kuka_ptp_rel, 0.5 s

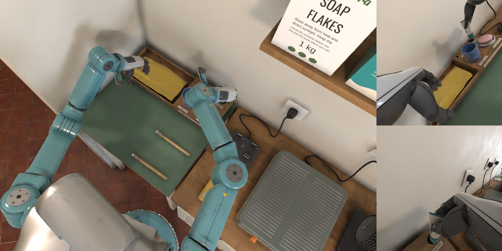R joints 92 13 -76 61 30 -93 131, 726 -173 150, 55 13 -82, 22 -98 -1, 6, tips 15 35 124, 24 54 126, 5 58 125. L joints 73 16 -25 75 39 -94 -1, 651 174 163, -1 1 -100, -90 43 1, 62, tips 15 -8 124, 21 -85 125, 4 -86 125. Torso joints 279. Base. Camera 154 -203 1106, 37 11 -92, 35 -93 3

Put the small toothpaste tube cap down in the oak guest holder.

R: PTP_REL {A1 -1.01, A2 -1.43, A3 -0.11, A4 -3.28, A5 -0.97, A6 1.58, A7 0.50}
R: GRIP(0.0)
L: GRIP(62.2)
